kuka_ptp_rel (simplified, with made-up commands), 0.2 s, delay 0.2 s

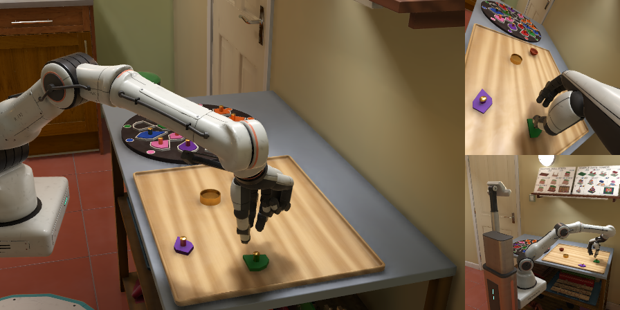R joints 37 45 56 3 107 -138, 651 -281 75, -1 1 -100, 45 89 1, 34, tips 22 39 177, 34 94 178, 9 94 178, -14 57 94, -31 56 85. Torso joints 359. Base. Camera 508 -1400 789, 8 90 -43, 100 -8 2

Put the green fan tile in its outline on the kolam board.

PTP_REL {A1 0.22, A2 1.07, A3 -1.38, A4 -0.24, A5 0.63, A6 0.25}
GRIP(33.7)
